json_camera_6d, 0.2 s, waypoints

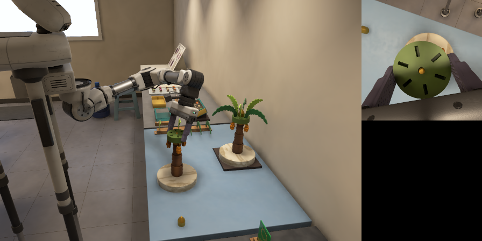R -16 55 984, -28 95 15, -66 -31 69, 76. Base. Camera 674, 0 -91 -41
{"arm": {"position": [-0.016, 0.055, 0.984], "rotation": [-0.698, -0.094, -0.710, -0.657, -0.310, 0.687], "gripper": 0.076}, "base": [0.000, 0.000, 0.000]}

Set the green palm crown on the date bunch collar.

{"arm": {"position": [-0.015, 0.060, 0.987], "rotation": [-0.698, -0.093, -0.710, -0.657, -0.309, 0.687], "gripper": 0.066}, "base": [0.000, 0.000, 0.000]}
